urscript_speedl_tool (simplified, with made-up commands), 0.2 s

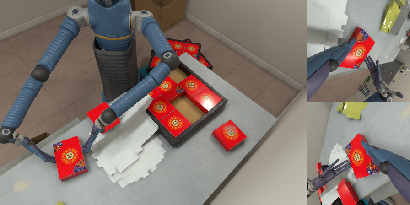R -539 1158 495, 94 8 34, 15 79 -59, 31, tips 62 120 84, 27 160 111, 4 173 117, -18 163 112. L -410 1137 504, -95 -6 -32, -3 -96 28, 32, tips 62 -120 84, 27 -160 111, 4 -173 116, -18 -163 112. Camera 2063, 3 83 56, 100 -3 0

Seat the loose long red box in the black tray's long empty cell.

right: speedl(in_tool([0.006, -0.011, 0.011, 0.00, 0.00, 0.00]), a=5)
right: rq_move(188)
right: set_thumb([0.000, 0.000, 0.000])
right: set_index([0.000, 0.000, 0.000])
right: set_middle([0.000, 0.000, 0.000])
right: set_ring([0.000, 0.000, 0.000])
left: speedl(in_tool([0.006, 0.011, 0.011, -0.06, 0.02, -0.01]), a=5)
left: rq_move(187)
left: set_thumb([0.000, 0.000, 0.000])
left: set_index([0.000, 0.000, 0.000])
left: set_middle([0.000, 0.000, 0.000])
left: set_ring([0.000, 0.000, 0.000])
